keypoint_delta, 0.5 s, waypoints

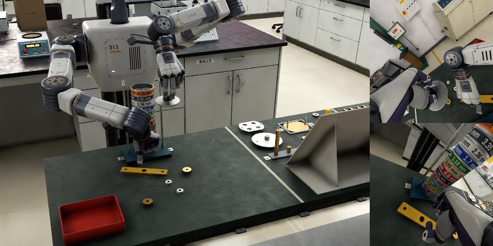R -151 740 1257, 0 100 2, 14 -2 99, 22, tips 17 21 106, 17 73 108, 6 44 74, -10 40 66, -22 39 60. L -63 511 1269, 0 100 0, -33 0 94, 6, tips 16 -36 124, 24 -55 125, 6 -59 125, -10 -42 56, -22 -41 51. Base. Camera 800, 0 43 90, 100 1 0

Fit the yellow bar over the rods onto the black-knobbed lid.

R499500500500500496502500505t500500500i500500500m500500500r500500500l500500500 L411440614501500497498500508t501485495i498507497m500509496r500500500l500500500
